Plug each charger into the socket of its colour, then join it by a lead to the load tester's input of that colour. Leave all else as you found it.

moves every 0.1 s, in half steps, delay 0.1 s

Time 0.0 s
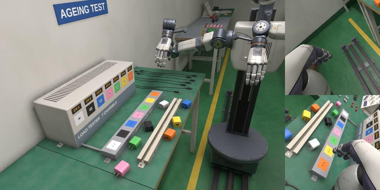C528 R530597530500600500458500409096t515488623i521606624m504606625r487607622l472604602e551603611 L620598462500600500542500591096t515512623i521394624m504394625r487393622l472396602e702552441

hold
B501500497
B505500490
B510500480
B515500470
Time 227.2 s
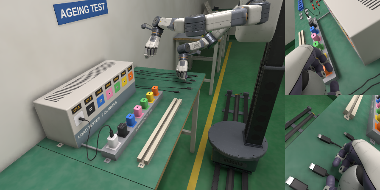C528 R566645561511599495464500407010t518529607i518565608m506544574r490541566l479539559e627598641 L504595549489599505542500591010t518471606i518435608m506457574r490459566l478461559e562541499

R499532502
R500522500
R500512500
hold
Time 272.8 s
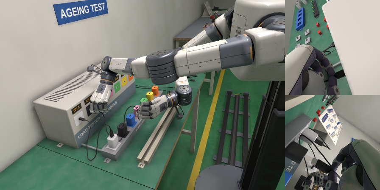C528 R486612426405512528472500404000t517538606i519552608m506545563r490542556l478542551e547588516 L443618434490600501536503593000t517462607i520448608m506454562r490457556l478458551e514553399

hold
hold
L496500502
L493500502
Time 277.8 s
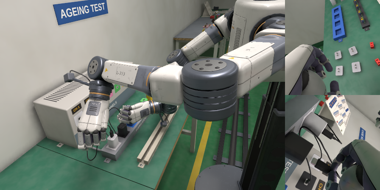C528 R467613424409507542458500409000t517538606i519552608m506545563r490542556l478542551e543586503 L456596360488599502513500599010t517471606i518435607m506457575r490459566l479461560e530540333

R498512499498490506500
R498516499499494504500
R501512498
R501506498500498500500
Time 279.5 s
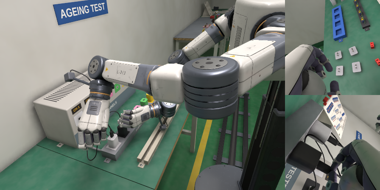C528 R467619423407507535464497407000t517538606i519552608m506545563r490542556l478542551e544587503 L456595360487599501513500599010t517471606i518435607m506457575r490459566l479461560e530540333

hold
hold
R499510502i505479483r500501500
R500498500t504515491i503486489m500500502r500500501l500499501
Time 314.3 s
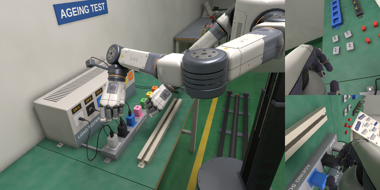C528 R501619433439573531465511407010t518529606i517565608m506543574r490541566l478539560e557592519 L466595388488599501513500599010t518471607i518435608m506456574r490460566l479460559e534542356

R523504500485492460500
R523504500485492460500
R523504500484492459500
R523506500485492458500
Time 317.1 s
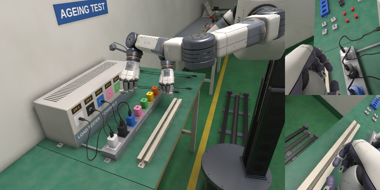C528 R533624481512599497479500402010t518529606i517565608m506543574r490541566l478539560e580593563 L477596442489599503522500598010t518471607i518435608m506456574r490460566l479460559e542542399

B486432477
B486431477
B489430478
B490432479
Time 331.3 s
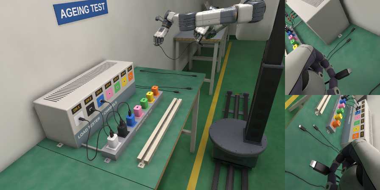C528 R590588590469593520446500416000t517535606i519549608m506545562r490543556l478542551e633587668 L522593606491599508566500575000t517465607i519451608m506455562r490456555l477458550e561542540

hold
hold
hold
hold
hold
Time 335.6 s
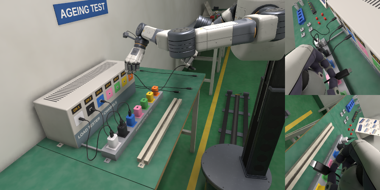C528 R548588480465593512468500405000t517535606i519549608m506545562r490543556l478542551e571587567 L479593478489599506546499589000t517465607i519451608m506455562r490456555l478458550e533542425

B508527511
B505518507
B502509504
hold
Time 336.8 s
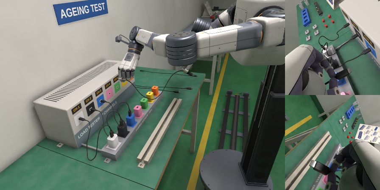C528 R544588464464593511472500404000t517535606i519549608m506545562r490543556l478542551e563587552 L474593460489599505542500591000t517465607i519451608m506455562r490456555l478458550e530542409

hold
hold
hold
hold
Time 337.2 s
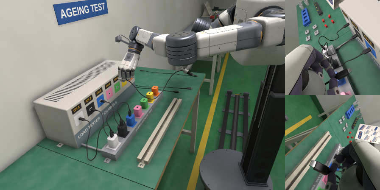C528 R544588465464593511472500404000t517535606i519549608m506545562r490543556l478542551e563587552 L474593461489599505542500591000t517465607i519451608m506455562r490456555l478458550e530542409

hold
R490506497503500510500 L498508503
R477512494507500521500 L496516505502500501500
R465518493509500530500 L494522508500500503500
R459520491512500537500 L491526508500500503500
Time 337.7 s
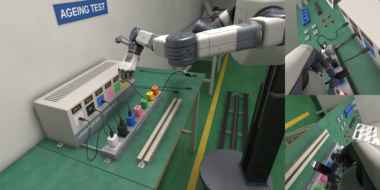C528 R541589464457589513472500404000t517535606i519549608m506545562r490543556l478542551e563586552 L473595461488599506542500591000t517465607i519451608m506455562r490456555l478458550e530543409

R457522490511500541500 L490530510500500503500
R456522491511500541500t502513494i503488491 L489534511502500504500
R455524490511500541500t502512494i503488492 L489538511502500504500
R455524490512500540500 L487538513502500504500
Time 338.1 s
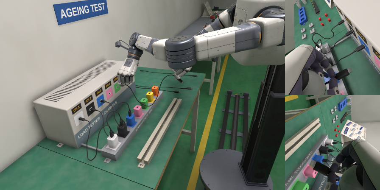C528 R531593462435573519471500404000t517535606i519549608m506545562r490543556l478542551e562585553 L471601463486599506542500591000t517465607i519451608m506455562r490456555l478458550e530546411

R455524490512500540500 L489540511502500504500
R455524490514500541500 L489538511
R455524490514498541500 L490536510502500504500
R455526490511498541500 L491534508
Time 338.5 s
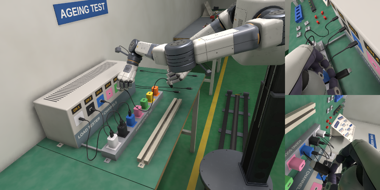C528 R521597460418551525471501404000t517535606i519549608m506545562r490543556l478542551e563586552 L469609466484598507542500591000t517465607i519451608m506455562r490456555l478458550e530551414

R453526491511498541500 L491530505e501508511
R452530493512500540500t502513493i503488490e501504493 L493530505
R448542495512500537500t502512494i503489491e502504491 L495526503
R444554500510500533500e506510492 L496526505
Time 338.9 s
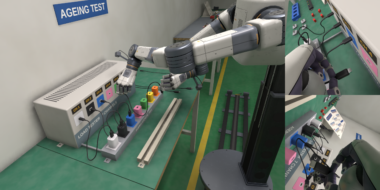C528 R512601459407524528471501404000t517535606i519549608m506545562r490543556l478542551e563587551 L467615467483598508542500591000t517465607i519451608m506455562r490456555l478458550e531553417

R452562506506500522500t502513493i503488490e511514496 L496520502
R465556508t502512494i503488491 L496516502
R482534506500498503500 L497508500
R495514503 L500504500
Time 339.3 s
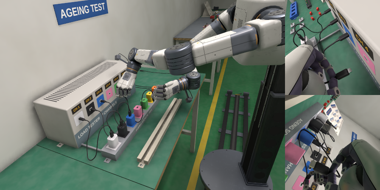C528 R503612460405511529471500404000t517535606i519549608m506545562r490543556l478542551e565589550 L466618467483598508542500591000t517465607i519451608m506455562r490456555l478458550e531555419

hold
hold
R500500500
hold
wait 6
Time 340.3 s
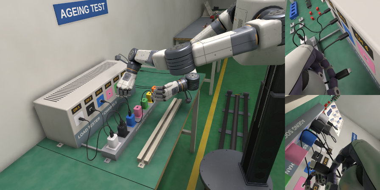C528 R503613460405511528472500404000t517535606i519549608m506545562r490543556l478542551e565590550 L466619467483598508542500591000t517465607i519451608m506455562r490456555l478458550e531555419

hold
hold
hold
hold
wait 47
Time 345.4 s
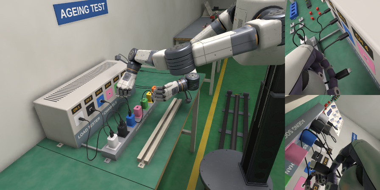C528 R503613460405511528472500404000t517535606i519549608m506545562r490543556l478542551e565590550 L466619467483598508542500591000t517465607i519451608m506455562r490456555l478458550e531555419

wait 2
L488498503495498496500
L475494506491494493500
L469492511486492492500
L470492509486492492500
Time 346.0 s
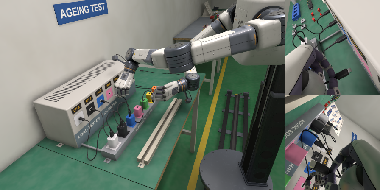C528 R503613460405511528472500404000t517535606i519549608m506545562r490543556l478542551e565590550 L464618468486599504540502592000t517465607i519451608m506455562r490456555l478458550e531555423

L475494509
L479496507497498498500
hold
L494500501
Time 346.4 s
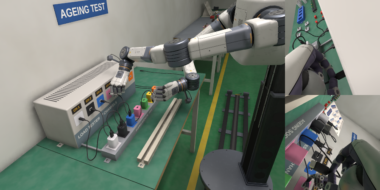C528 R503613460405511528472500404000t517535606i519549608m506545562r490543556l478542551e565590550 L459617469490599498538505592000t517465607i519451608m506455562r490456555l478458550e532554435

hold
hold
hold
hold
L500500500
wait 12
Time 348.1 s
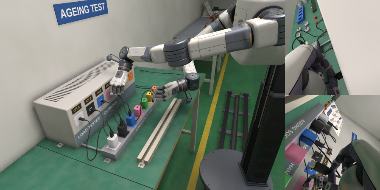C528 R503613460405511528472500404000t517535606i519549608m506545562r490543556l478542551e565590550 L459617469489599498538506592000t517465607i519451608m506455562r490456555l478458550e532554436

hold
hold
hold
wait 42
L496500502500498500500
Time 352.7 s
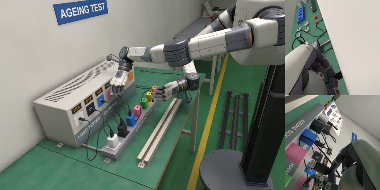C528 R503613460405511528472500404000t517535606i519549608m506545562r490543556l478542551e565590550 L459617469489599498538506592000t517465607i519451608m506455562r490456555l478458550e532554436

L492500504
L488500509
L484498510t502487493i503512490m500500501r500500501
L478498516500502500500t502485491i503514488
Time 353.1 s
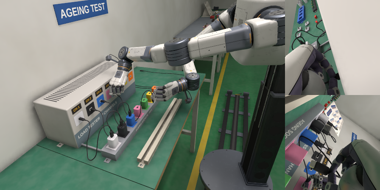C528 R503613460405511528472500404000t517535606i519549608m506545562r490543556l478542551e565590550 L458617469490599498537506593000t517465607i519451608m506455562r490456555l478458550e532554439

L474498517500504500500t503483490i504516487
L476500517t504481488i504518484
Lt505479487i505520483
L480500512502502501500t505477484i506521480
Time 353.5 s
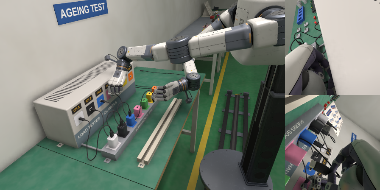C528 R504612460405511528472500404000t517535606i519549608m506545562r490543556l478542551e565590550 L457617470490600498537506593000t516464606i519450608m506455563r490456556l478458551e534554444

hold
hold
L491500505t505480487i505519483m500500501r500501500l500500501
L500500500t503489494i502507492m500500502r500503503l501502504
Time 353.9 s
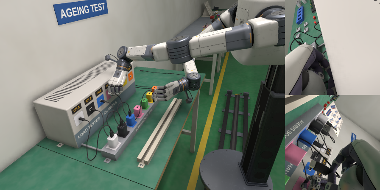C528 R504612459405511528472500404000t517535606i519549608m506545562r490543556l478542551e565590550 L457617470490599498537505593000t516464607i519450609m506455563r490456556l478458551e534554444

L502500497t502502499i499491498m500501506r500503507l501502506
Lt501507501i498485499m500501510r500502508l501502507
Lt502509502i498485500r500501506
R497498500500502500500 L501496498t501509502r500500504l500501503
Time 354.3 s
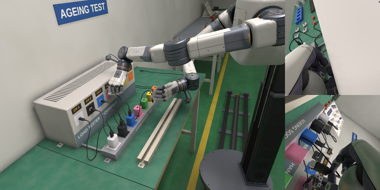C528 R503613460405511528472500404000t517535606i519549608m506545562r490543556l478542551e565590550 L457617470489599499538505592000t517465606i519443606m507456568r490460562l479460556e532554439

R474492497502506501500 L503476500t501503500i500498501m500500502
R447488496500512503500 L505454494t500500499
R429492493502514504500 L510440475500498500500t500498499e486466446
R431502491502514504500 L517444450500494500500i500501500e488466422
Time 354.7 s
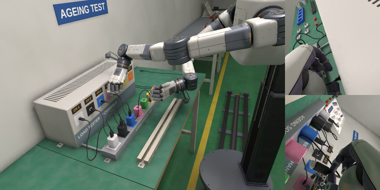C528 R498611460406510532468500405000t517535606i519549608m506545562r490543556l478542551e564589547 L457613470489599499538505592011t518472607i518435608m507456574r490460566l479461559e531552437

R437510493502514504500 L519456421503492500500e489474400
R445516495500512503500t502514493i503487490 L519474401503490500500e497488391
R466512498t503516491i504485488 L519484391503488500500e506492388
Rt502512494i503488491 L522486390503488500500e511494395
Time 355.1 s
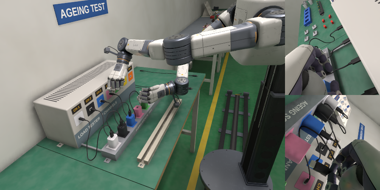C528 R487612459409508540460500408000t517535606i519549608m506545562r490543556l478542551e562588539 L460604459489599499535505594010t518471606i518435608m507456574r490460566l479461559e529547419

R500500500 L524484392503488500500e519488395
L522484390503490500500
L521484389502490501500
L521484389503488500500
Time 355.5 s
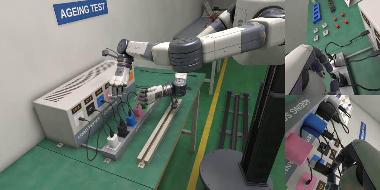C528 R484614459409507541459500409000t517535606i519549608m506545562r490543556l478542551e562588538 L465601435489599500527503596010t518471606i518435608m507456574r490460566l479461559e533545398

L521486392501488498500
L521486392503488500500e540488420
L521486395502490501500e541484425
L520484396502490501500
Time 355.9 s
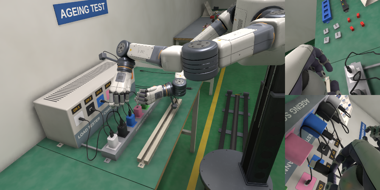C528 R484613459409507541459500409000t517535606i519549608m506545562r490543556l478542551e562588538 L469598414488599501519501598010t518471606i518435608m507456574r490460566l479461559e540544381

L517488414500490500500
L511492437501492498500
L506496467
hold
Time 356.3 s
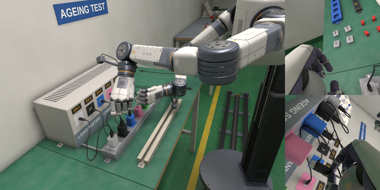C528 R484613459409507541459500409000t517535606i519549608m506545562r490543556l478542551e562588538 L473596397488599501513500599010t518471606i518435608m507456574r490460566l479461559e547542370

hold
hold
hold
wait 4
R498502496495500506500
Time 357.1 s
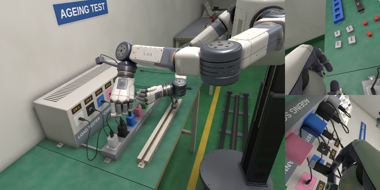C528 R484613459409507541459500409000t517535606i519549608m506545562r490543556l478542551e562588538 L473595395488599501512500599010t518471606i518435608m507456574r490460566l479461559e547542370

R498504493491500511500
R498510493490500510500
R498512496492500507500
R500512497498500503500
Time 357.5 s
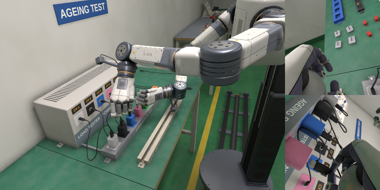C528 R483614458409504541459493409000t517535606i519549608m506545562r490543556l478542551e563589536 L473595395488599501512500599010t518471606i518435608m507456574r490460566l479461559e547542370

hold
hold
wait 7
R499504502
R499508502
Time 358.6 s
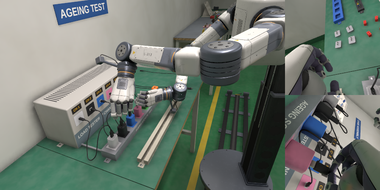C528 R483616458409504541459492409000t517535606i519549608m506545562r490543556l478542551e563590535 L473595395488599501512500599010t518471606i518435608m507456574r490460566l479461559e547542370

R500512503500500497500
R502514501
R502520501499500494500t502513493
R502526501499500492500t502515492i503486489
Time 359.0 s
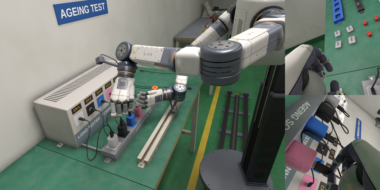C528 R483617458409504541459493409000t517535606i519549608m506545562r490543556l478542551e564590535 L473595395488599501512500599010t518471606i518435608m507456574r490460566l479461559e547542370

R500530503501500488500t503517490i504484487 L497502500
R500534503501500488500t504519488i505482484
R499532504t505521487i505480483
Rt506523485i506479481
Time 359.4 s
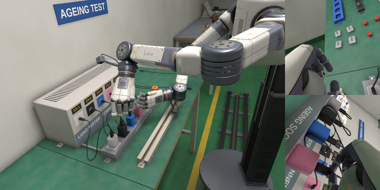C528 R484619458409509541459495409000t515536606i519550608m506545562r490543556l478542551e564591535 L473595395488599501512500599010t518471606i518435608m507456574r490460566l479461559e547542370

hold
hold
R500510503
R499500502t505516490i504486487m500500502r500499502l500499501
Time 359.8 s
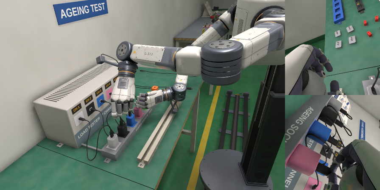C528 R484619458409510541459495409000t515536607i519550609m506545562r490543556l478542551e564591535 L473595395488599501512500599010t518471606i518435608m507456574r490460566l479461559e547542370

R499496502t503504497i500502496m500498507r500499504l501498505
Rt502494500i498513499m500499508r500496507l500499506
Rt502492501i498515500r500498508l501498507
R505498497t501491501i498514501m500500503
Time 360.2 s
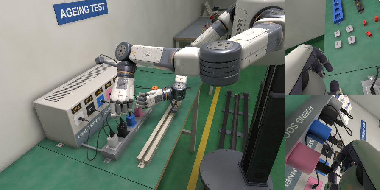C528 R483619458409511541458496409000t517535606i519556606m506544569r490540561l478540556e564591536 L473595395488599501512500599010t518471606i518435608m507456574r490460566l479461559e547542370

R525496487t500496501i499506501m500500502
R548492477500500497500i500501500m500500502r500500502l500500501
R566490471497498490500t500501500m500500503
R568488472495496481500
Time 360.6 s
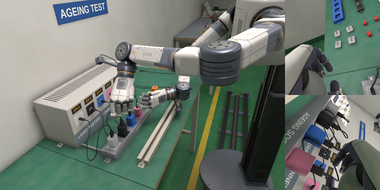C528 R489618455409512541459496409011t517528607i517566608m506544572r490540566l479539559e565592535 L473595395488599501512500599010t518471606i518435608m507456574r490460566l479461559e547542370

R557492479492494468500i500499500
R544498483491492463500
R534502489491492460500e495492513
R533502487491492460500e491490511
